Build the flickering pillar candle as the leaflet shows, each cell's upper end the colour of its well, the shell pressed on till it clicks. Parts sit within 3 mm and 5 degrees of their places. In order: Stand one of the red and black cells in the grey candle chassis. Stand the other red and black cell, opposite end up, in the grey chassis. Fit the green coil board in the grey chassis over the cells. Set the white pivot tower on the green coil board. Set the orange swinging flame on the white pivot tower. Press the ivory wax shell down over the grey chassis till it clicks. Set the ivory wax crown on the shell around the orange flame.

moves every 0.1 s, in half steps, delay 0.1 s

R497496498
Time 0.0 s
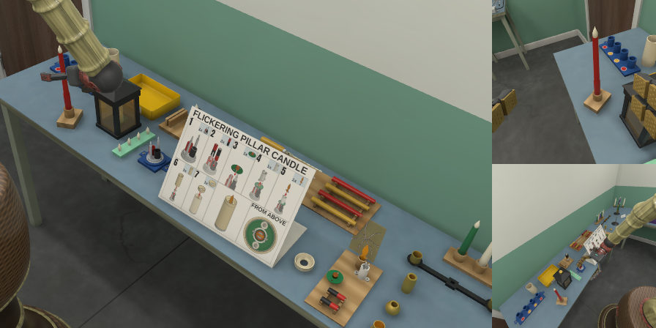C541 R394717580445545570581511557132e382597506

B500497500
B500491500
R501498498 B501482500
B502473500
B502464500
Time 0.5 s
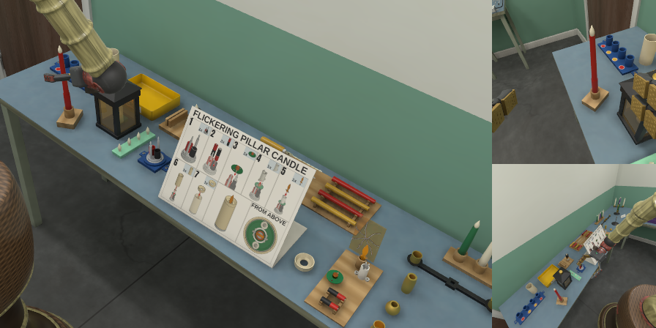C541 R402717578445545570581511557132e389597504

B502456500
B503449500
B503444500
B503440500
B503438500
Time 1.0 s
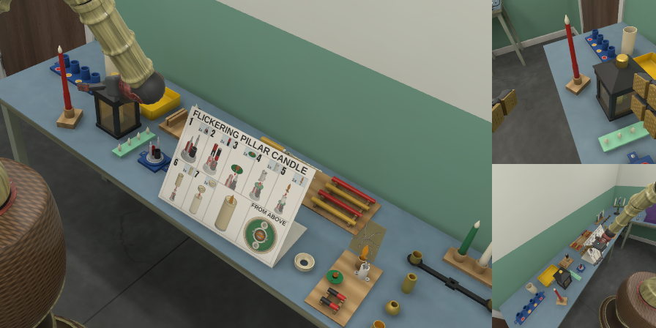C541 R426717570445545570581511557132e415597495

B503436500
B503435500
B504437500
B504440500
B503444500
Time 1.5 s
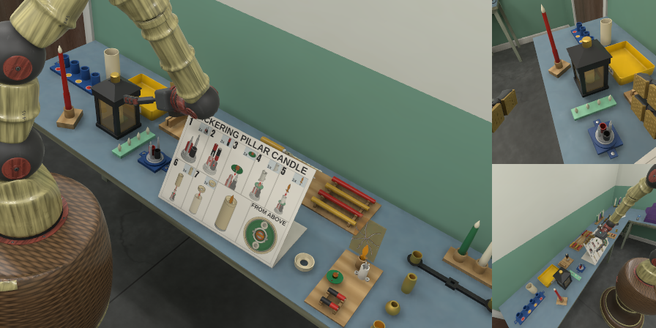C541 R462717558445545570581511557132e448597485

B502449500
B502455500
B502462500
B502471500
B501480500
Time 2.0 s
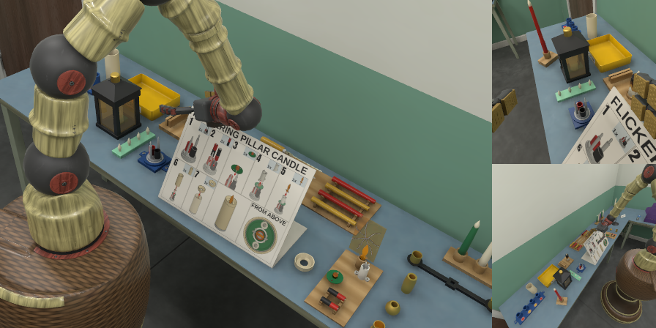C541 R482717552445544570581511557132e469597478

B500489500
hold
hold
hold
hold
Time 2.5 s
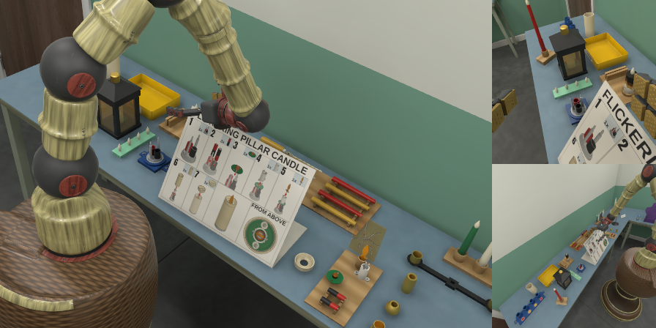C541 R483717552445545570581511557132e472597477

hold
hold
hold
hold
hold
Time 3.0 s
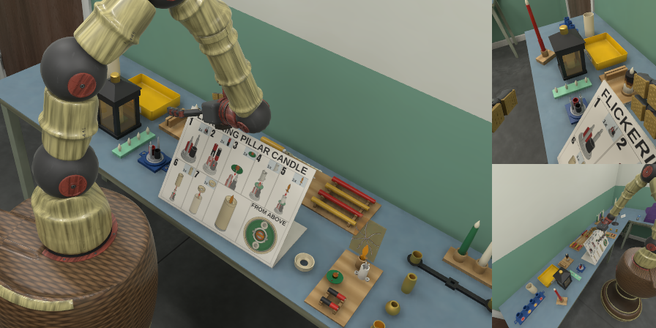C541 R483717552445545570581511557132e472597477

hold
R517498480496502491500
R538498458492504483460
R556498438488504474460
R566500428486506470460
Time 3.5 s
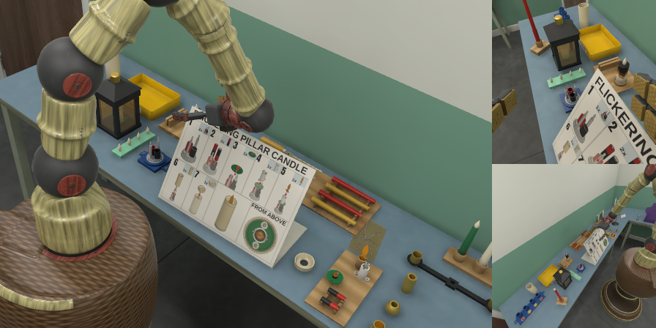C541 R490717544452554569584504555132e469594472

R574502424484506466500
R576504425482506465460
R576506425482504465460
R574510424483504463460
R572518423485502464460
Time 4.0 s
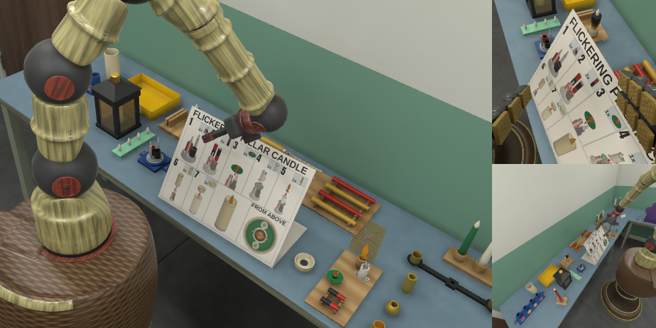C541 R513720522478576562584483551091e461590463

R572526423485500464460
R571534424485500464460
R569542425485498464460
R564550429485496464460
R561556432485492467462
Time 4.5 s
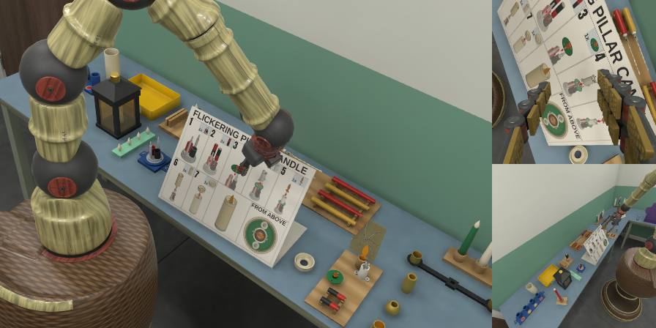C541 R532731503502586552575465556045e463591459

R560562434487490475500
R562564435490490486500
R564564439492488497500
R567562443493488507500
R567560446494488513500
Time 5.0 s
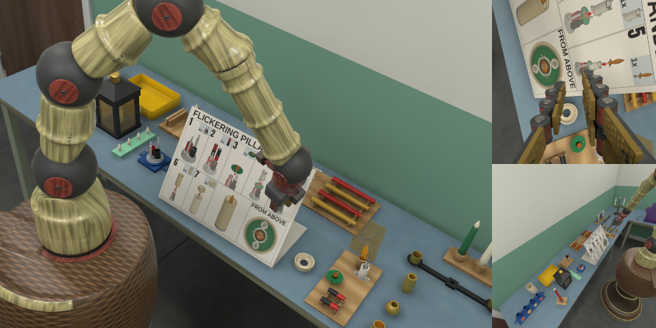C541 R548747488501589546567465565021e484602455

R566558447495486518500
R568556448496486521500
R568556448498488525500
R567554450500488526500
R563552452500488526500
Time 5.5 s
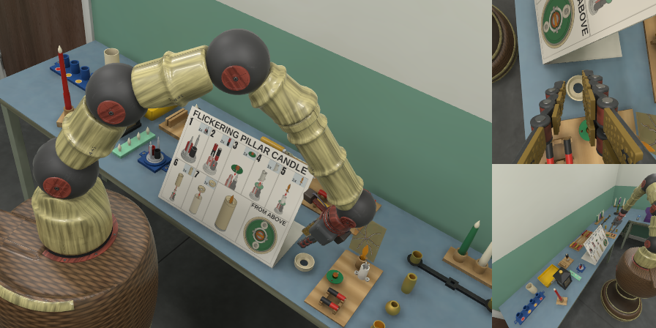C541 R569764473473586543564482575021e512626448

R559546459500488526500
R552542462500490526500
R549538467501490524500
R542534470502492523500
R539530472503494521500
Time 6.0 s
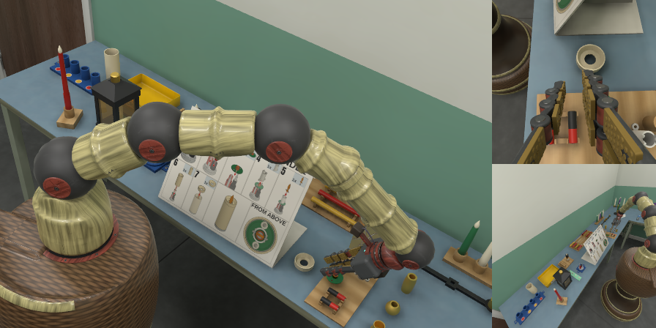C541 R583776463449576541559497581021e531659444

R530522479504494517500
R521516485501496513500
R511504493501498506500
R501498498502500501500
hold
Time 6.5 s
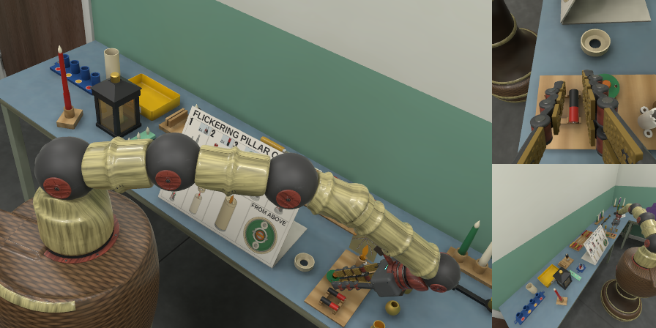C541 R588779460442571540557500582021e536678442

hold
hold
hold
R496496500
R494494498
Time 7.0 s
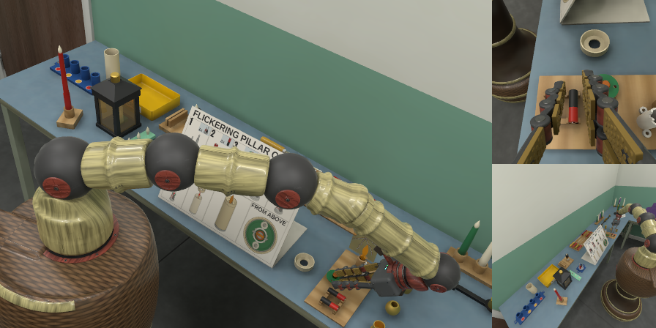C541 R588779461442571540557500582021e536678442

hold
hold
hold
R498508499
R497518498497500501500
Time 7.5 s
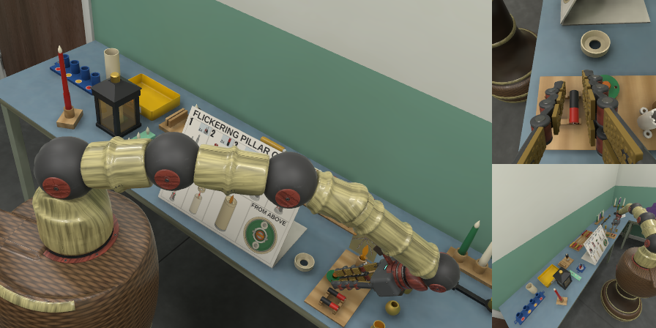C541 R587780460442571540557500582021e536678442

R495518497
R498512499
R498518499
R496526500
R496524500
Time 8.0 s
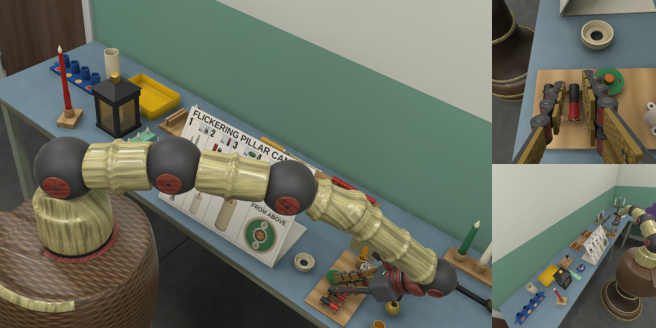C541 R587786460442571539557501582021e537684442

R496518500
R496510500
R498502499
R498498499
hold
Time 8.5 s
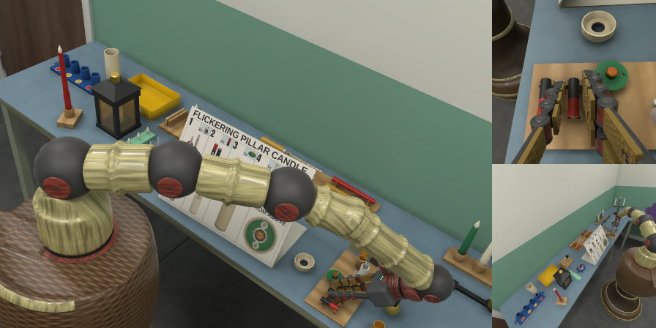C541 R587790460442571539557501582021e537687442

R496496500500500500489
R496496500
hold
hold
hold
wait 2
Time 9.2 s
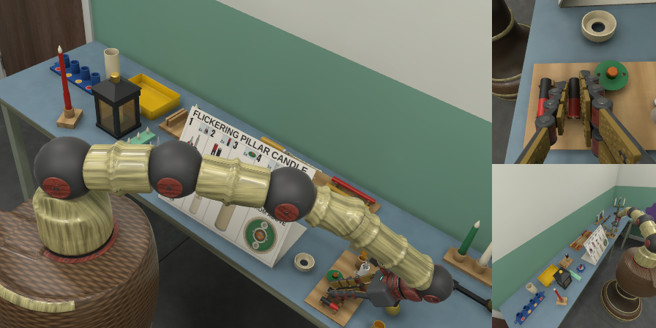C541 R587790460442571539557501582013e537687442

hold
R497496498500500500496
hold
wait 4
R496494500
hold
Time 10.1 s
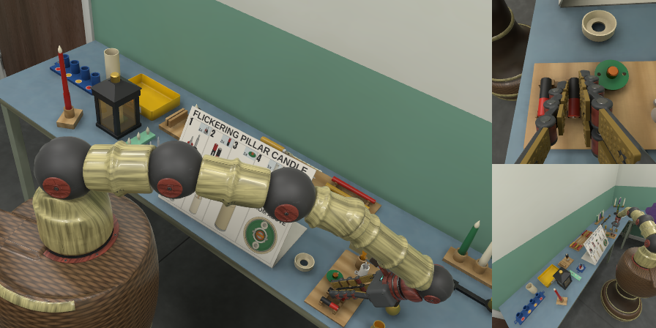C541 R587790460441571539557501582013e537687442

hold
R496496500
hold
R496492500501500498500
R494470501
R491448504499498497500
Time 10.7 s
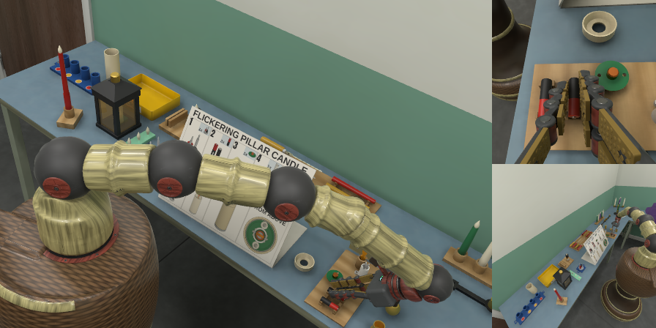C541 R587789460442571540557501582013e537684442

R475436513496492491500
R457436523496488483500
R447436528496484481500
R439440533495480478500
R433446538492478476500
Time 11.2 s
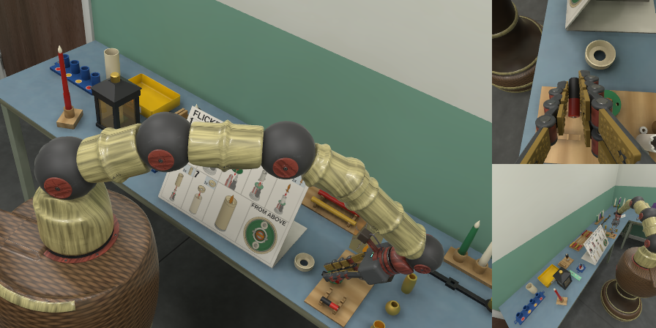C541 R576772467449580531547496588013e528651449

R427448541490476475500
R422448545490474475500
R416450547493474474500
R413452549495472473500
R411454551497472475500
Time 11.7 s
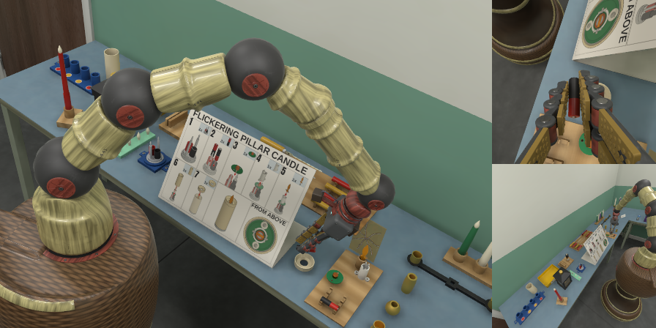C541 R555760479466593514524494597013e506620462

R410458552499474476500
R408462553502474478500
R408464553505474477500
R408464553505476477500
R407466555506476475500
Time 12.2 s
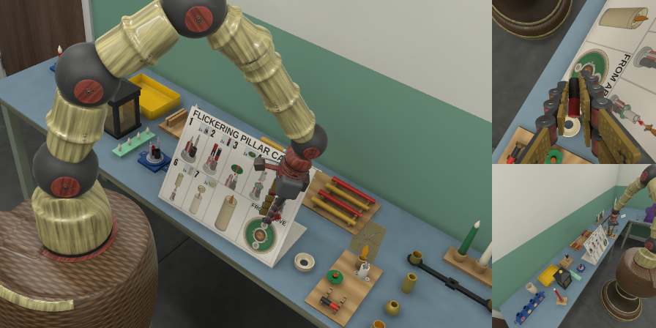C541 R533751492484598509500491600013e478600469

R407468555508476476500
R407470555508476476500
R407472555508476476500
R405474556508476476500
R404476558510476476500
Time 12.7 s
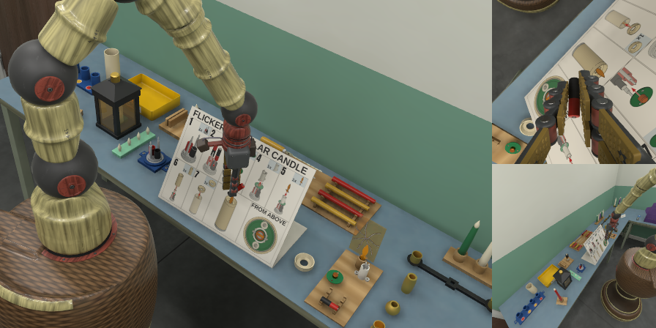C541 R509744507506599513475489596013e449590468

R408480556509478478500
R424486549507480481500
R442494544506484487500
R449498539505488489500
R449500539505488489500
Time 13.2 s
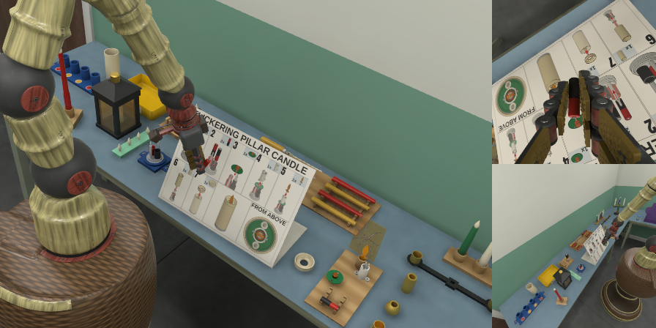C541 R488741520521595521456490589013e435588464

R446502541506486487500
R446506541506486487500
R446510544506488487500
R444518552507486485500
R439526559507484485500
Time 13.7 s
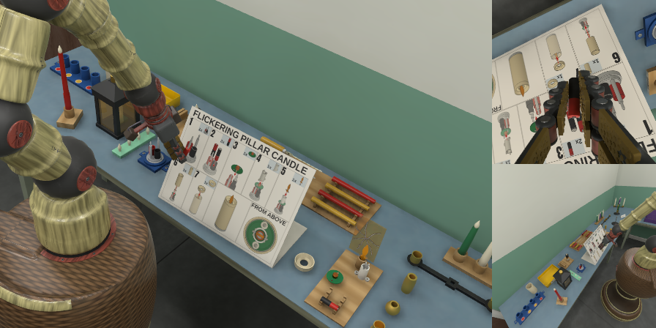C541 R474744532531591528445493583013e424603450

R433534564508484484500
R432540571508482484500e512554529
R434546572510482485500
R437554574509484486500e505544571
R445556569509486486500
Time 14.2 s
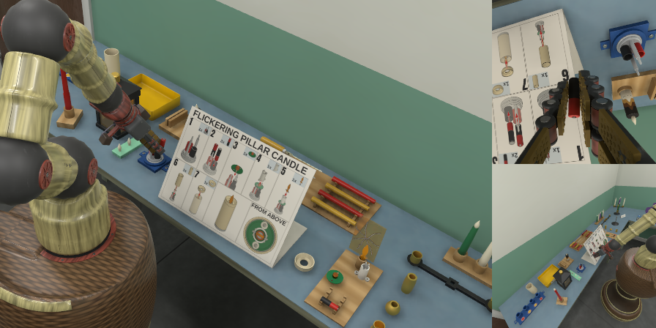C541 R457755551540583538433498574013e426620457

R451556563507486488500
R456554559509486489500
R458558559509488489500e477530615
R463562559508488491500e472540612
R467560557507490493500e470546600
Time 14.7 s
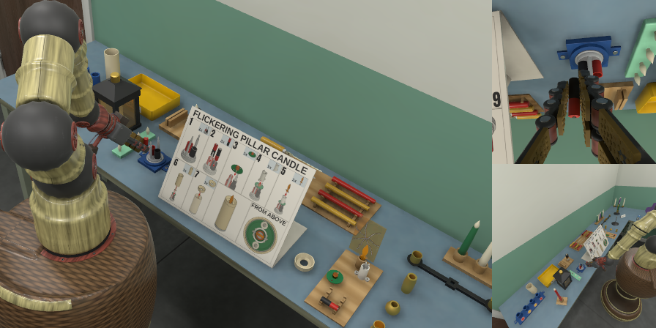C541 R443773570545575549424503565013e421630484

R472554548507492493500
R479538537506494494500
R489524521504494498500
R496510510
Re491496537
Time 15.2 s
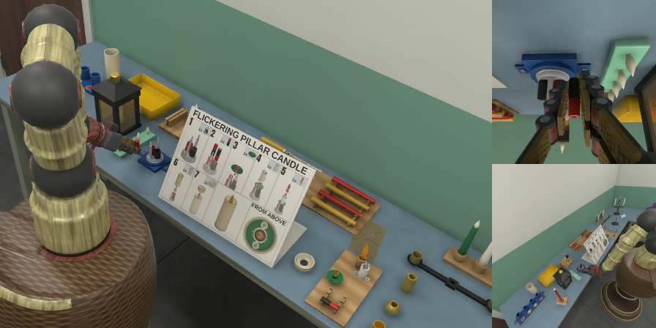C541 R437783578545571554421503561013e417640495

Re491492532
hold
hold
R507504497501502498500e495506518
R511512497502502497500e495512527
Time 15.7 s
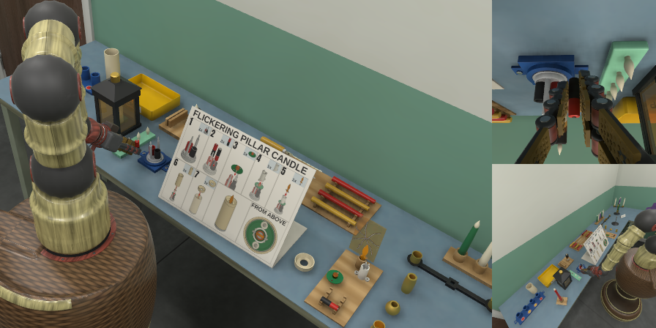C541 R437783579545571554421503561013e416639499

R510516499e496518526
R506516499e498516522
R502510497e497512519
R502508497e496508521
R501508498
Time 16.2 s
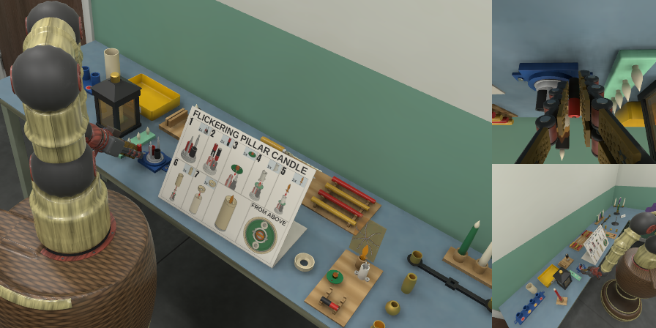C541 R439788579546570554421504562013e415642504

R500508500
R502506497
R502500497
hold
hold
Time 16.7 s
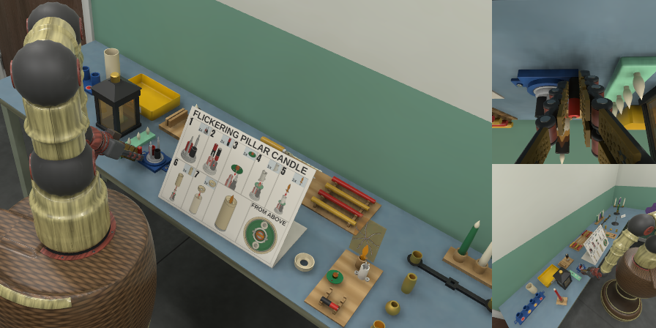C541 R439790579546570555421504562013e415643505

hold
R499498497500500500513
hold
hold
hold
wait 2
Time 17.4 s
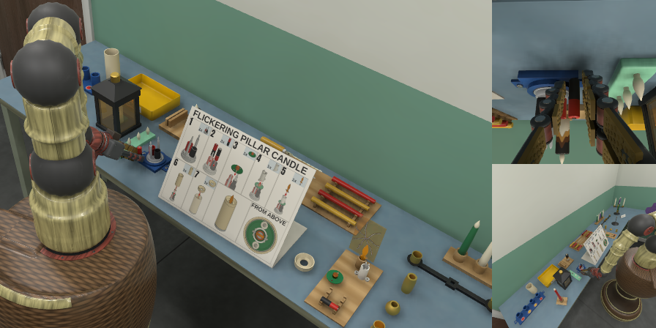C541 R439790579546570555421504562026e415643505

hold
R503490499494500506500
R504486500485500512500
R505480503478500517500
R506480502473500521500
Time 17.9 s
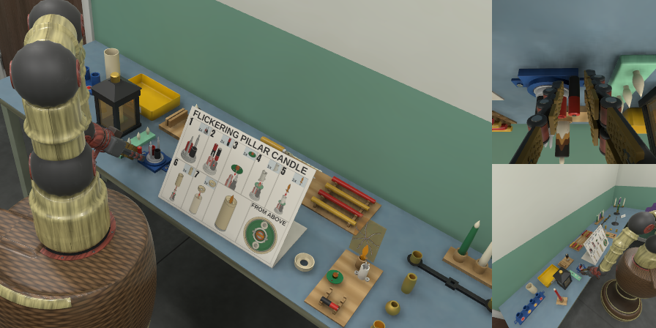C541 R439788579541578547421504561026e417637507

R505478503471502524500
R505480503472502525500
R504484505474500522500
R505486503477500518500
R503488502479502518500
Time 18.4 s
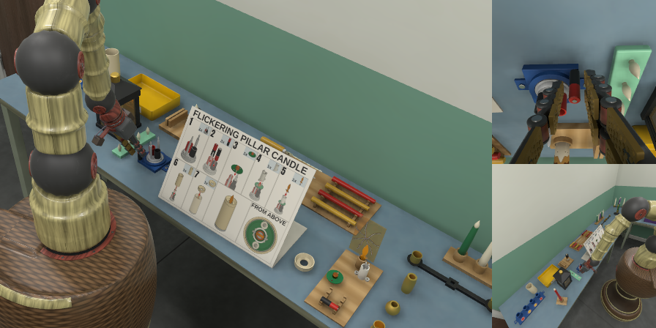C541 R440784580525593528420503561026e425622521

R504490500483502515500
R506494499485500512500
R506494499487500509500
R503494499489500510500
R504494500489500510500
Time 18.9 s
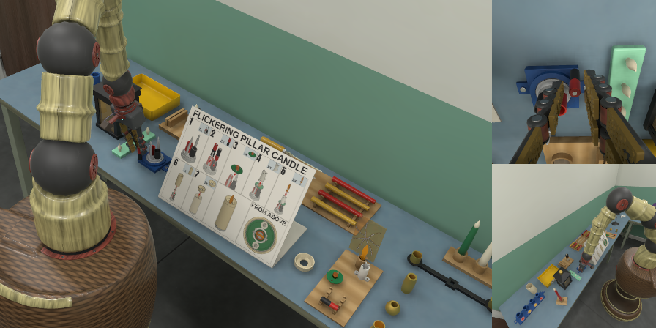C541 R441782581513598513421502561026e430615535

R504496500488502511500
R503494502488502511500
R501492503488500511500
R501494503489500510500
R502496501492500509500
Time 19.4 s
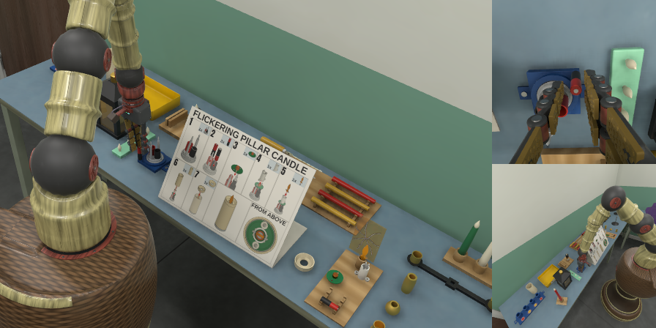C541 R442781582504600503421501561026e435616538

R501496498
hold
hold
hold
hold
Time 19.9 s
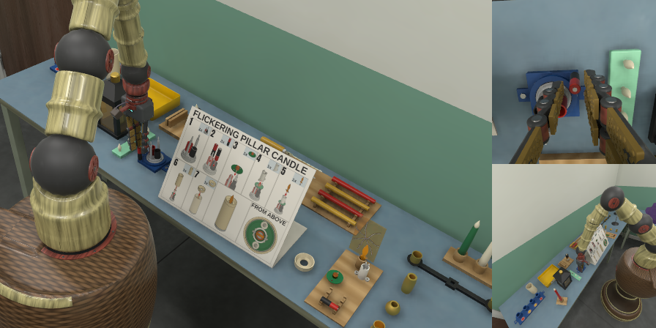C541 R442781582501600500421501561026e436616538

hold
R504498498
R505498496
hold
hold
R501496498
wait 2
R499496497499500502500
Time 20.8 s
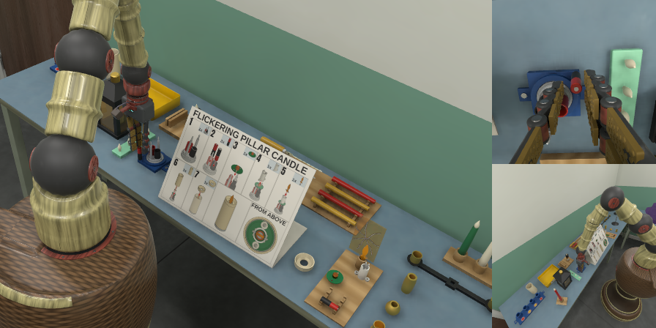C541 R442781582501600500421501561026e436616538

R497496498499500502483
hold
R501496498
hold
hold
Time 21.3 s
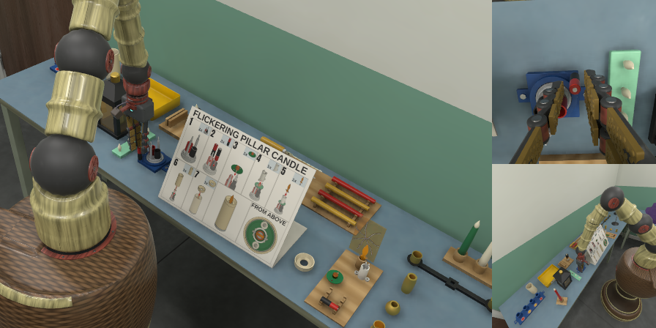C541 R442781582500600500421501561026e436616538

hold
hold
hold
hold
R499496497500500500496
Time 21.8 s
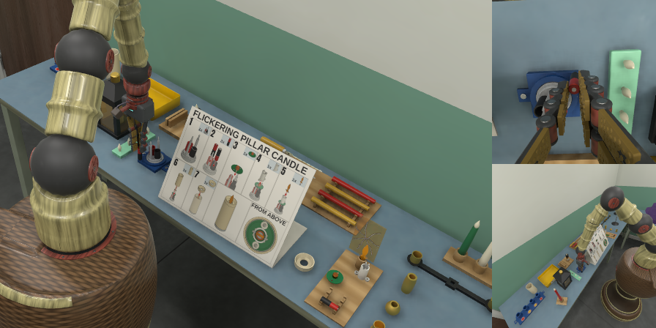C541 R442781582500600500421501561012e436616538

hold
hold
hold
hold
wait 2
R501476498
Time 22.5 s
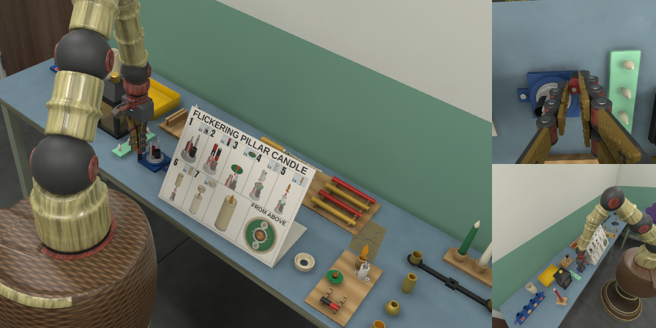C541 R442781582500600499421501561012e436616538

R501454498
R502442504
R508444510
R525456513
R542472512
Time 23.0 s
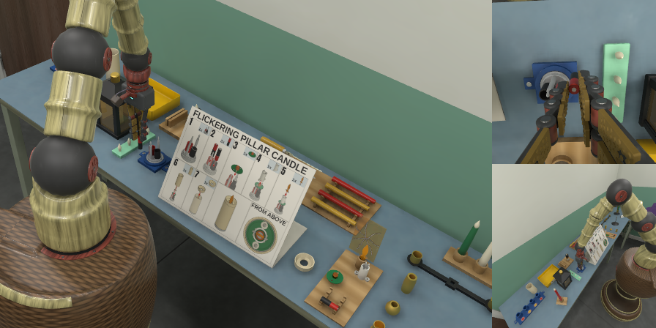C541 R445769584500600500421501561012e437609531

R546488505
R536498499
R519502496
hold
hold
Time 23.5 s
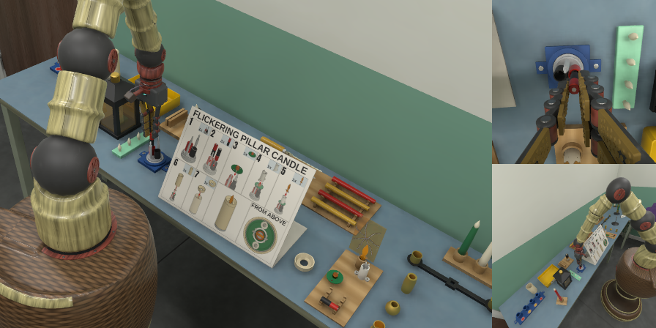C541 R451768585500600499421501561012e441609531

hold
hold
R501502498502500501500
R501506498
R501510498
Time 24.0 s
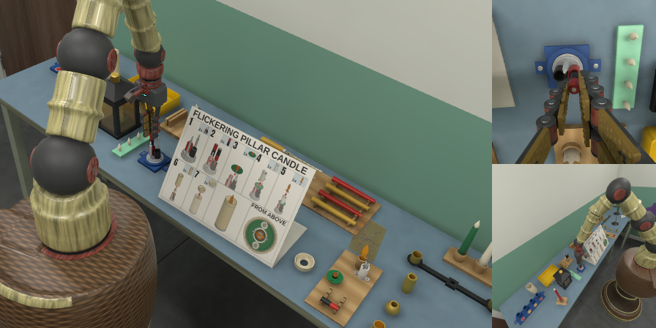C541 R451769585500600500421500561012e441610531

R501512498
R501516498
R501518498
R501518498
R501518498
